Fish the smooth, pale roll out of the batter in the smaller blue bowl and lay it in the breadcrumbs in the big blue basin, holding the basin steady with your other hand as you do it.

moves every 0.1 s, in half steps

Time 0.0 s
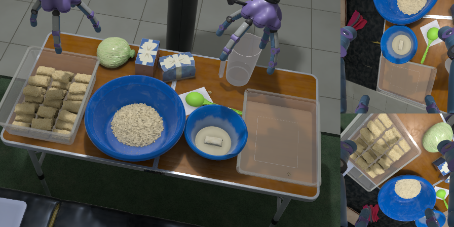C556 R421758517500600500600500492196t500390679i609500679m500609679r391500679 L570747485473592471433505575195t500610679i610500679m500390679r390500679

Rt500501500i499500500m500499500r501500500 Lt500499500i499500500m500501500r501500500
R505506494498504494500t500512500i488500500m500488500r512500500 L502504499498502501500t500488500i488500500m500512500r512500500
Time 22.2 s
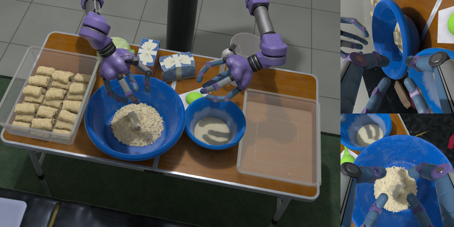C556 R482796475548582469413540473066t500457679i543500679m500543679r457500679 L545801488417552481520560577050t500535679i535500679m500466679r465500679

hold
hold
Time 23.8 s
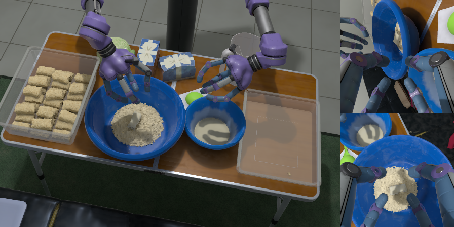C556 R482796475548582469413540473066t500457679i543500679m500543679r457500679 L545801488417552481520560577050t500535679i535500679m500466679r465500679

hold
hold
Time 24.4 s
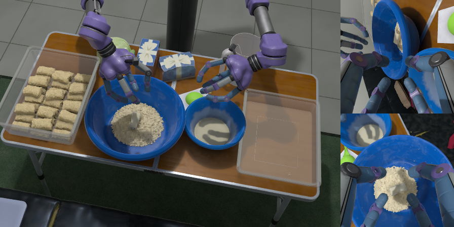C556 R482796475548582469413540473066t500457679i543500679m500543679r457500679 L545801488417552481520560577050t500535679i535500679m500466679r465500679

hold
hold
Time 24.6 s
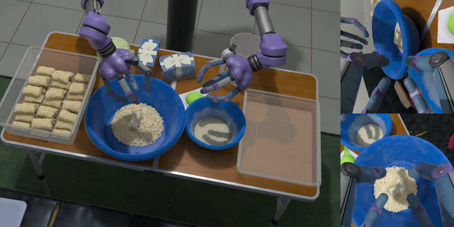C556 R482796475548582469413540473066t500457679i543500679m500543679r457500679 L545801488417552481520560577050t500535679i535500679m500466679r465500679

hold
hold
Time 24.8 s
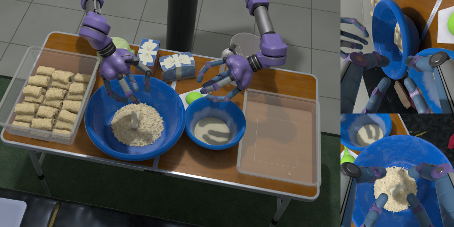C556 R482796475548582469413540473066t500457679i543500679m500543679r457500679 L545801488417552481520560577050t500535679i535500679m500466679r465500679

hold
hold
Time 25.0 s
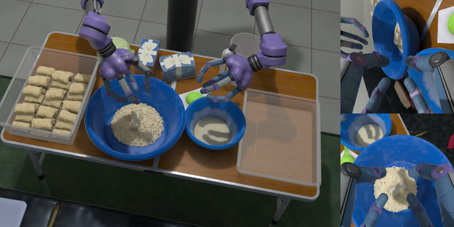C556 R482796475548582469413540473066t500457679i543500679m500543679r457500679 L545801488417552481520560577050t500535679i535500679m500466679r465500679

hold
hold
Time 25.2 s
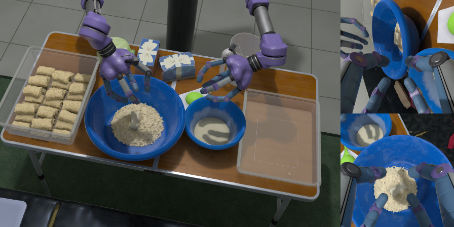C556 R482796475548582469413540473066t500457679i543500679m500543679r457500679 L545801488417552481520560577050t500535679i535500679m500466679r465500679

done
